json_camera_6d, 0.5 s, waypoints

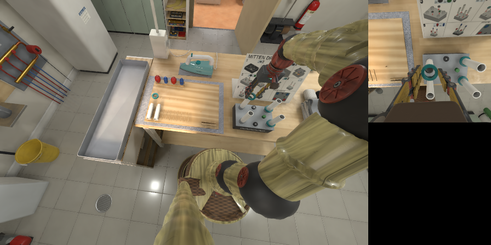R 388 -161 694, 0 39 92, 99 11 -5, 47. Base. Camera 797, 0 -38 -92
{"arm": {"position": [0.388, -0.161, 0.694], "rotation": [0.117, -0.916, 0.383, 0.993, 0.107, -0.048], "gripper": 0.047}, "base": [0.000, 0.000, 0.000]}

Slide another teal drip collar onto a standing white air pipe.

{"arm": {"position": [0.389, -0.141, 0.750], "rotation": [0.117, -0.916, 0.383, 0.993, 0.106, -0.048], "gripper": 0.038}, "base": [0.000, 0.000, 0.000]}
